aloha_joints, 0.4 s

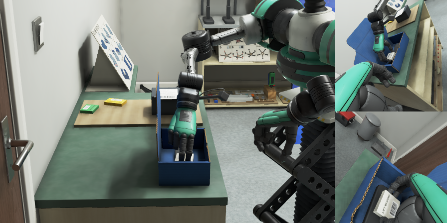R joints 83 16 -88 85 66 -50 7, 527 108 50, 9 -6 -99, 45 89 -1, 45, tips 15 17 124, 24 77 125, 7 77 126, -10 42 56, -22 42 51. L joints 40 98 -38 100 140 -69 -78, 412 386 169, 5 -13 -99, -31 94 -14, 44, tips 14 -17 124, 24 -77 125, 6 -76 125, -10 -40 66, -22 -39 60. Torso joints 232. Base. Camera 1027 1343 682, -32 -88 -35, -94 34 -1
[0.705, 1.718, -0.668, 1.749, 2.445, -1.197, -1.364, 0.46, 0.014, -0.017, 0.124, 0.024, -0.077, 0.125, 0.006, -0.076, 0.125, -0.010, -0.040, 0.066, -0.022, -0.039, 0.060, 1.449, 0.285, -1.543, 1.477, 1.143, -0.880, 0.129, 0.47, 0.015, 0.017, 0.124, 0.024, 0.077, 0.125, 0.007, 0.077, 0.126, -0.010, 0.042, 0.056, -0.022, 0.042, 0.051, 0.232, 0.000, 0.000, 0.000]

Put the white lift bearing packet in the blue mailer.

[0.705, 1.718, -0.668, 1.749, 2.446, -1.197, -1.364, 0.46, 0.015, -0.018, 0.124, 0.024, -0.077, 0.125, 0.006, -0.076, 0.125, -0.010, -0.040, 0.065, -0.021, -0.039, 0.059, 1.420, 0.278, -1.553, 1.455, 1.115, -0.848, 0.127, 0.31, 0.016, 0.034, 0.121, 0.023, 0.072, 0.124, 0.006, 0.065, 0.123, -0.010, 0.042, 0.056, -0.021, 0.042, 0.051, 0.232, 0.000, 0.000, 0.000]
